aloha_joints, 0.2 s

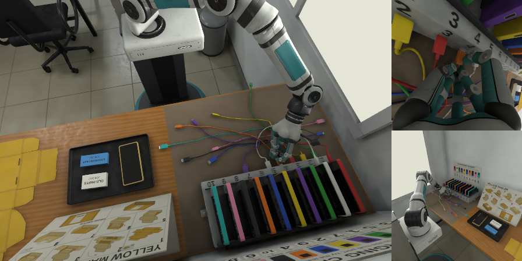R joints -47 61 69 127 -56 19, 650 396 844, 56 -38 -74, -50 -86 6, 1, tips 0 -10 150, 30 -9 143, 7 1 149, -2 9 151, -5 -1 150. Torso joints 654. Base. Camera 803 66 1599, -38 6 -92, 20 98 -2
[-0.827, 1.057, 1.207, 2.218, -0.986, 0.339, 0.01, 0.000, -0.010, 0.150, 0.030, -0.009, 0.143, 0.007, 0.001, 0.149, -0.002, 0.009, 0.151, -0.005, -0.001, 0.150, 0.654, 0.000, 0.000, 0.000]

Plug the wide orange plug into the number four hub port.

[-0.824, 1.059, 1.196, 2.233, -0.989, 0.324, 0.05, 0.000, 0.008, 0.139, 0.027, -0.009, 0.142, -0.010, -0.013, 0.138, 0.010, -0.013, 0.138, 0.016, 0.005, 0.138, 0.654, 0.000, 0.000, 0.000]
